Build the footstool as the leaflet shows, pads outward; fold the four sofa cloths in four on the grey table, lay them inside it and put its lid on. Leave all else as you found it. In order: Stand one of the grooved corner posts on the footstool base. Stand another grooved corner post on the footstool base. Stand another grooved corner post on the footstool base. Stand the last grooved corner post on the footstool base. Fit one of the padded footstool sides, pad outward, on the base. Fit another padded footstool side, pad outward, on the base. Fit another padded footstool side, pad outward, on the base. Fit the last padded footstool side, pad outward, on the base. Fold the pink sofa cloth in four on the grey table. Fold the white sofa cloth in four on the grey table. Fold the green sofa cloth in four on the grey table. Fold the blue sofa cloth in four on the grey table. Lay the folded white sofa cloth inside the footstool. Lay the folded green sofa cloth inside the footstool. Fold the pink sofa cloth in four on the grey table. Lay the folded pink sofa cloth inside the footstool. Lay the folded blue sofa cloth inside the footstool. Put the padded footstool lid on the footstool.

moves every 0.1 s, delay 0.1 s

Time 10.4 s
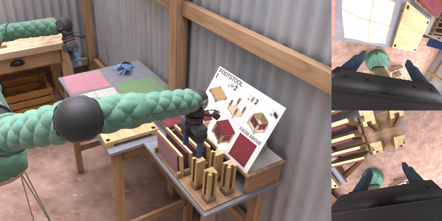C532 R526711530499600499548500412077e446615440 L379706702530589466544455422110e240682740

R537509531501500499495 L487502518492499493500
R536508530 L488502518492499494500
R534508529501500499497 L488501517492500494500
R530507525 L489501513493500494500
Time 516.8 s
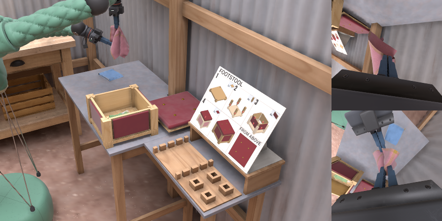C532 R426676775501600500519500598008e418603648 L418701775591540487514500599001e265706848

R501470497e496491506 L500465498
R500471497e497494506 L499465498
R500473497e497496507 L499468498
R500476498e497497507 L500471498
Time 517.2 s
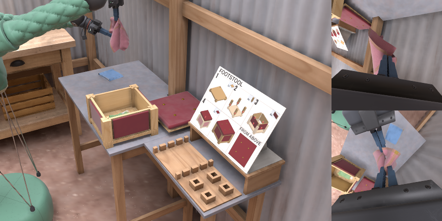C532 R426664774501600500519500598008e416597647 L418687774591540487514500599001e268698850

R500481498 L500477498
R500487498500500501526 L500484498
R500493498 L500491499
hold
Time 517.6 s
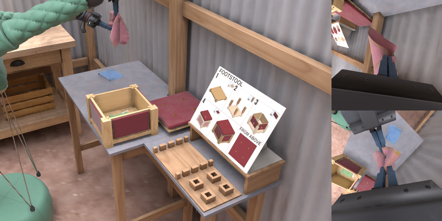C532 R427657774500600500519500598026e415595647 L418679774591540487515500599001e271695851

R499498498 L499499498
hold
hold
hold
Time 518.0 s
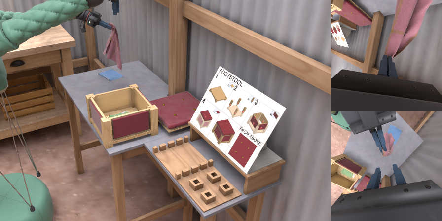C532 R426657774500600500519500598034e415595647 L418679774591540487515500599001e270695851

R502498495501500500500 L500498499501500501500
R506498492502501501500 L500496500501501503500
R510497487503502502500 L500495500501502504500
R514496483504503502500 L500493501501503506500
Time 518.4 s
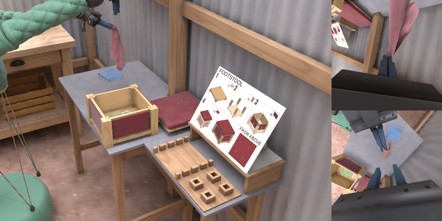C532 R428657772499600502520499598034e416596643 L418678775590542486515500599001e271692851

R517495479505504503500 L500491501501504507500
R519495477505504504500 L499490502502505508500
R519497477505504504500 L499491502502505509500
R516500479506505504503 L501491502502505509500
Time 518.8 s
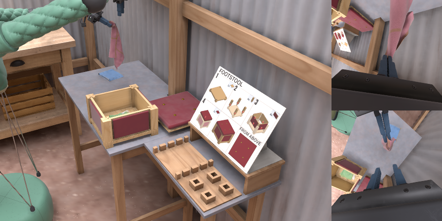C532 R436656764495599508526493596034e419599631 L418675776584552482521499598001e273684853

R513504482506506505500 L501491501503505508500
R510507484506507506500 L501491500503505508500
R507509486507508507500 L501491500503505508500
R505511486507508507500 L502491500503505509500
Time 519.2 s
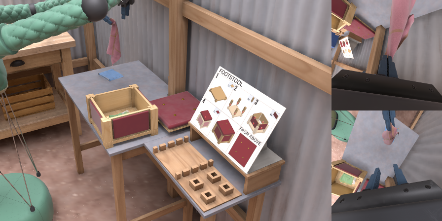C532 R441658757488598518535487593037e421606621 L419672777575562478528499596001e278677854

R506511486506508507500e506520486 L502490500503505509500
R505511487506508507500e505519486 L502490500503505508500
R505511487507507507500e505520486 L501491500503505508500
R505511487507508507500 L501491501503505508500
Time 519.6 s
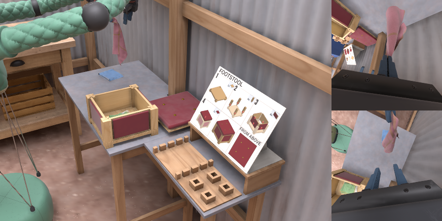C532 R444664752481594529548483586037e423612611 L420669778565572476535499594001e284670853

R505510487506508507500 L501491501503505508500
R505511488506507507503 L501491501504505508500
R506511488506508507500 L500492502504504508500
R505511488506508507500 L500492500505504508500
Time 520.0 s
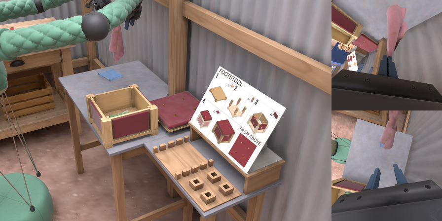C532 R447669746475588540559481578037e423619601 L421666778554580476542499591001e289664851

R503511490507507507500 L500494500505504507500
R502513492507507508500 L500493501506504506500
R499515495506506508500 L499494501507504506500
R497516498506506509500 L499494501507504506500
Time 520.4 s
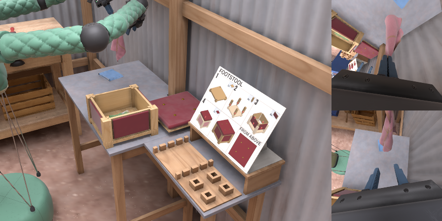C532 R449675743471581551569481569040e424628593 L421663779544587480548496588001e295658849

R495517500507505509500 L499495502507504506500
R494518501507505509500 L499494502507504506500e516486492
R493518502507505509500 L500495501507504507500
R493519502507505509503 L499494501507504507500
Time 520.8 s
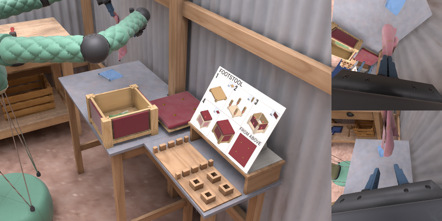C532 R447683743465571561577485562040e424637589 L422662779535593487553492584001e300652846

R494518501507505509500 L499494501507504506500
R494517501506505509500 L499494502507504506500
R493518502506505509500 L499494502506504506500
R494518502507505509500 L499494502506504506500
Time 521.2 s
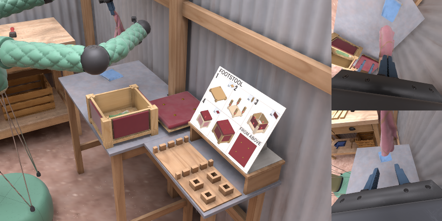C532 R446691743461560570583490555043e423647585 L422660780525597494559489580001e305646843

R494518502507505510500 L499494501507504506500
R494517501506505509500 L499494502507504506500
R494515501506504508500 L499494501506504505500e513485490
R495512501505503507500 L499495501505503504500e511484491
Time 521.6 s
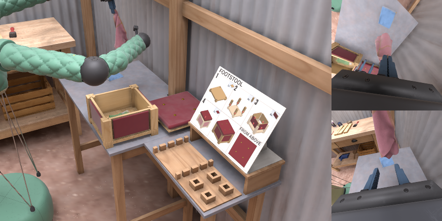C532 R444699743459547578588497548043e422658582 L423658780516599502565488575001e310640840

R496509501504502505500 L498495502504502503500e508485493
R497505501503502503500 L498497502503501502500e507489494
L498498501501501501500
hold
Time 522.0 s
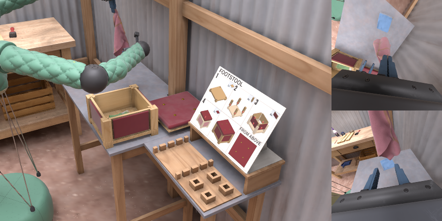C532 R443704744458540581589500545043e421663581 L423657781512599507567486573001e310634839

hold
hold
hold
hold
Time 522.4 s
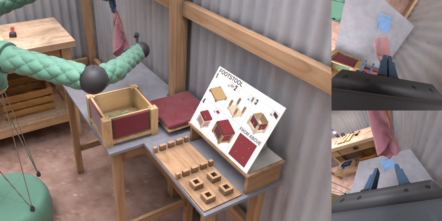C532 R443704744458540582589500545043e421663581 L423657781512599507567487573001e310634839

R497498502 L497498502
hold
hold
hold
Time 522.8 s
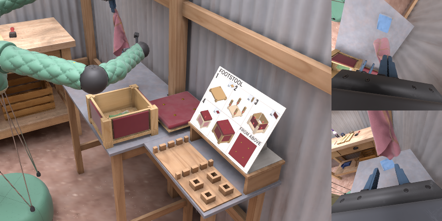C532 R442704744458540582589500545043e421663581 L422657781512599507567487573001e310634839

hold
hold
hold
hold
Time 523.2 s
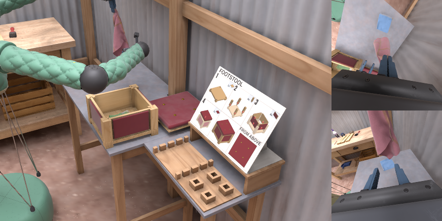C532 R443704744458540582589500545043e421663581 L423657781512599507567487573001e310634839

hold
hold
hold
hold
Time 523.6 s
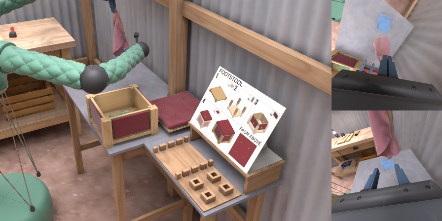C532 R442704744458540582589500545043e421663581 L422657781512599507567487573001e310634839

hold
hold
R499498501
R498496504
R498494507501499500496
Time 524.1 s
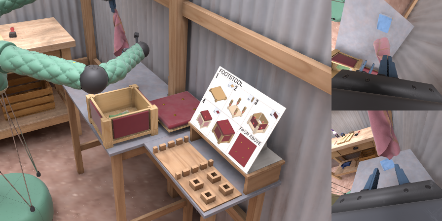C532 R443703744458540582589500545043e422663581 L422657781512599507567487573001e310634839

R498492512501499501500
R498490517502499501492
R498487522503498501500
R499486524503498501496
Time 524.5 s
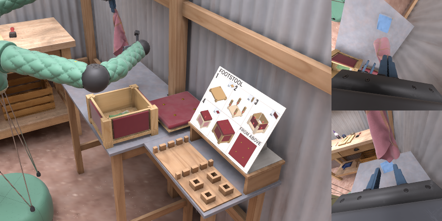C532 R442700750457538582588500547035e423664587 L422657781512599507567487573001e310634839

R498485525503498501500
R498485524503498501496
R496486525503498502500
R495489525502498502500
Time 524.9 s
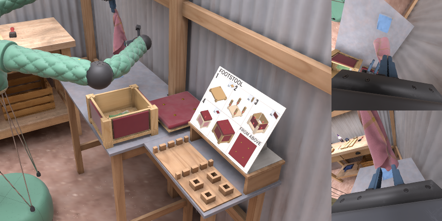C532 R442695761453533582587500550027e426665597 L423657781512599507567487573001e310634839

R491496524
R488501524501499500500
R487504521
R489504517
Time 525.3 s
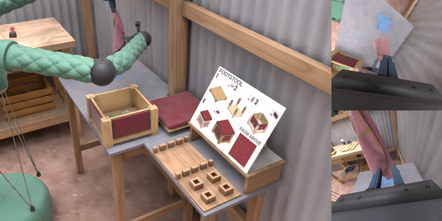C532 R439694771451531581586500552027e427666606 L422657781512599507567487573001e310634839

R492503512
R493501508
R495500504
hold
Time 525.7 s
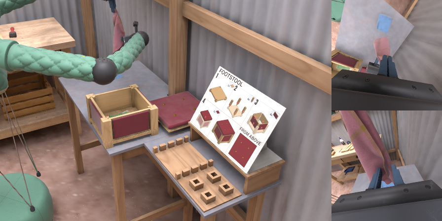C532 R436696776451531581586500552027e427667609 L422657781512599507567487573001e310634839

hold
R499498500500501500473
hold
hold
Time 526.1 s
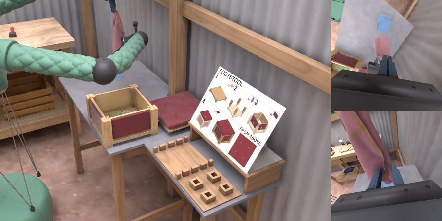C532 R436696776451531582586500551017e427667609 L422657781512599507567487573001e310634839

hold
hold
hold
hold
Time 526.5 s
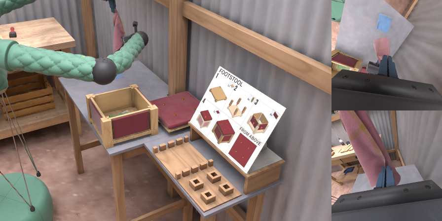C532 R436696776451531582586500551002e427667609 L422657781512599507567487573001e310634839

hold
R500499499499499499500 L499500500
R502500497497499498500 L500502500500501500500
R504501495495500497500 L502505501500502501500
R506502492493500495500e503484509 L504508501499503501500
R508502489492499494500e503479509 L505510501499503501500
